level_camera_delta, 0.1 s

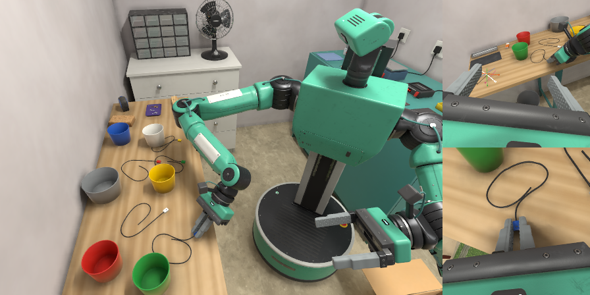R -71 677 399, -56 71 -44, -62 -1 78, 11. L 221 460 253, -96 27 0, 11 38 92, 110. Camera 693, 0 65 76, 100 0 0

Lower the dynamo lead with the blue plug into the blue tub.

R497489498500500500489 L500500500
